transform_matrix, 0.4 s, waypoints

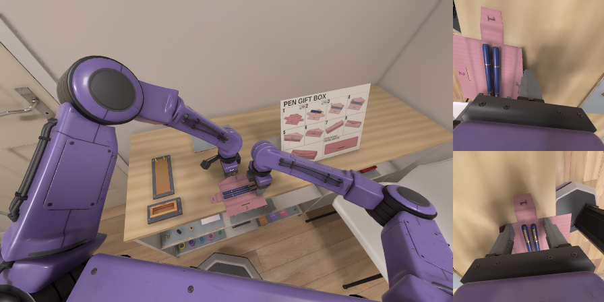R 444 -67 793, 0 0 -100, -91 -42 0, 62. L 470 54 813, 1 0 -100, 90 43 1, 0. Base. Head 8 52. Camera 123 11 1413, 61 9 -79, 14 -99 0
right matrix: 0.425 -0.905 0.001 0.444 -0.905 -0.425 -0.002 -0.067 0.002 -0.001 -1.000 0.793; gripper: 0.062
left matrix: -0.425 0.905 0.010 0.470 0.905 0.425 0.005 0.054 0.000 0.011 -1.000 0.813; gripper: 0.000
base: 0.000 0.000 0.000
head: 0.139 0.907

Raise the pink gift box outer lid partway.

right matrix: 0.419 -0.908 -0.001 0.443 -0.908 -0.419 0.001 -0.067 -0.001 0.001 -1.000 0.787
left matrix: -0.423 0.906 0.001 0.449 0.906 0.423 0.001 0.044 0.000 0.002 -1.000 0.815
